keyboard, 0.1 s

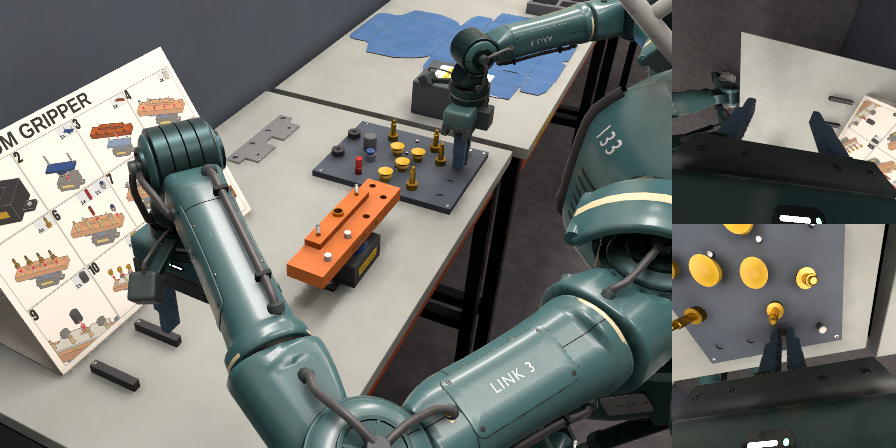R 225 681 1105, 0 100 0, 46 0 89, 9. L -136 527 518, -2 100 -1, -88 -1 48, 76. Base. Camera 699, 0 60 80, 100 0 0

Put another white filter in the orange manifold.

R> a5 r8 s6 x3
